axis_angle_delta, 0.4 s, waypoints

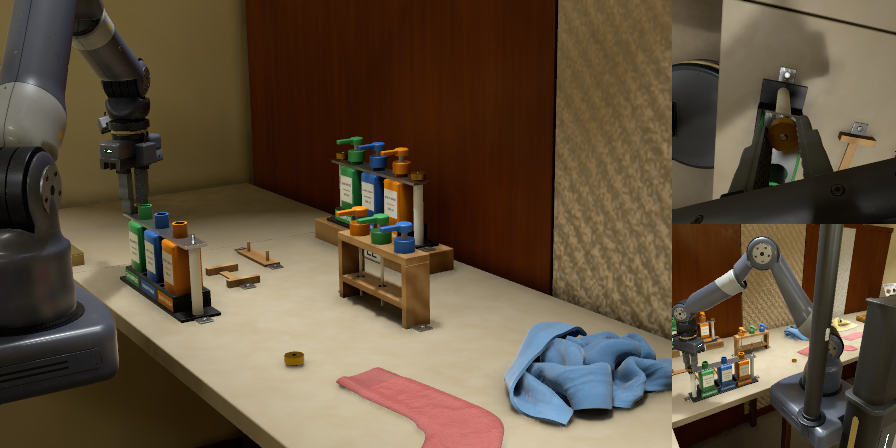R 361 393 135, 0 0 -100, 88 47 0, 25. Base. Camera -243 -1394 549, 48 85 -24, 87 -50 -3

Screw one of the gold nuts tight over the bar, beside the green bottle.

position: 0.0 0.0 0.0; rotation: -0.01 0.00 -1.00 15.9; gripper: 0.0
base: 0.0 0.0 0.0
